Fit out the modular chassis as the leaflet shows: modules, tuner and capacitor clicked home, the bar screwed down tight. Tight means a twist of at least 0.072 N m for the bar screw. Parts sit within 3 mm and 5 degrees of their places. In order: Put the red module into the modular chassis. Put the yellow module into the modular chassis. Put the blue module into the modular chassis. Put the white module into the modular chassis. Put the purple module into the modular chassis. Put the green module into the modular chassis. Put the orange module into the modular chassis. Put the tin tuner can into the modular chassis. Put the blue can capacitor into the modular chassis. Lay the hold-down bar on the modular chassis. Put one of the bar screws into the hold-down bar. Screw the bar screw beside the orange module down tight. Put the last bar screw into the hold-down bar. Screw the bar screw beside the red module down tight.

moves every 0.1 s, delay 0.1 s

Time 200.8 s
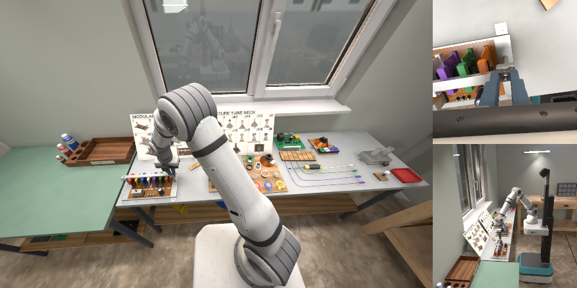C546 R440671358500600500598500519015e485543315

R500500500500442499500
R500500500500441499500
R500500500500441500500
R500500500500441500500
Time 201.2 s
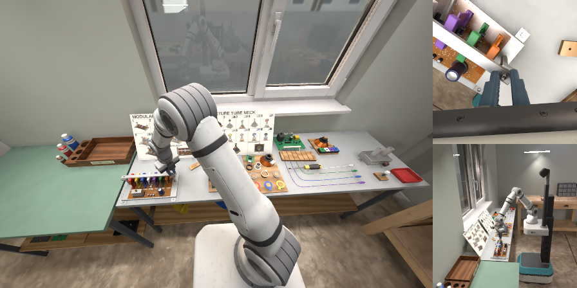C546 R440671358501600500553500585015e485543315

R500500500500442500500
R500500500500442500500
R500500500500441500500
R500500500500441500500
